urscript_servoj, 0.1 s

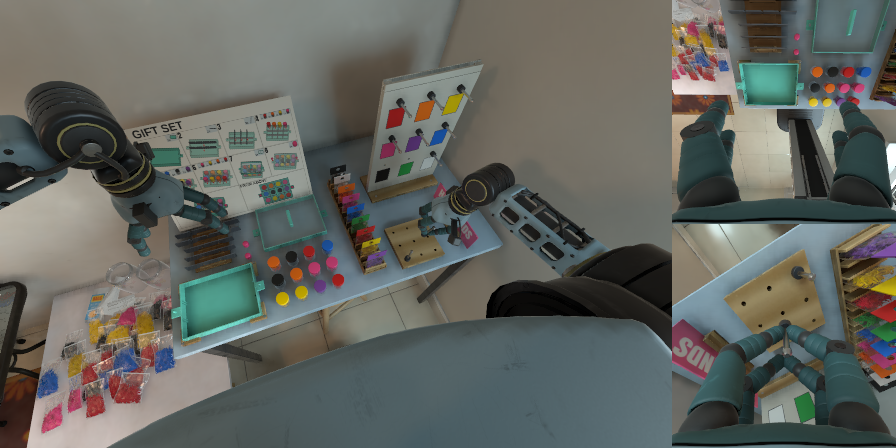R joints -24 49 7 113 52 -74 -51, 371 -368 104, 20 13 -97, 43 88 21, 0, tips 18 -6 130, 19 9 130, -19 5 129, -19 -5 130. L joints 89 50 -88 117 -90 91 -22, 414 156 312, 0 0 -100, 0 -100 0, 112, tips 19 66 131, 19 -66 131, -19 -66 131, -19 66 131. Torso joints 779. Base. Camera 116 -22 723, 47 -16 -87, -32 -95 0
servoj([-0.4113, 0.8487, 0.1218, 1.9777, 0.9068, -1.2935, -0.8950]) # right
rq_move(255) # right
set_thumb([0.018, -0.006, 0.130]) # right
set_index([0.019, 0.009, 0.130]) # right
set_middle([-0.019, 0.005, 0.129]) # right
set_ring([-0.019, -0.005, 0.130]) # right
servoj([1.5609, 0.8641, -1.5417, 2.0423, -1.5659, 1.5925, -0.3921]) # left
rq_move(0) # left
set_thumb([0.019, 0.066, 0.131]) # left
set_index([0.019, -0.066, 0.131]) # left
set_middle([-0.019, -0.066, 0.131]) # left
set_ring([-0.019, 0.066, 0.131]) # left
set_torso([0.779])
set_base([0.000, 0.000, 0.0000])

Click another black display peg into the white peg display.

servoj([-0.4680, 0.7440, 0.2948, 1.8598, 1.1601, -1.0406, -1.2374]) # right
set_thumb([0.018, 0.013, 0.119]) # right
set_index([0.019, -0.020, 0.112]) # right
set_middle([-0.019, -0.021, 0.112]) # right
set_ring([-0.019, 0.022, 0.112]) # right
servoj([1.5612, 0.8633, -1.5418, 2.0407, -1.5660, 1.5929, -0.3929]) # left
set_base([0.000, 0.000, 0.0005])
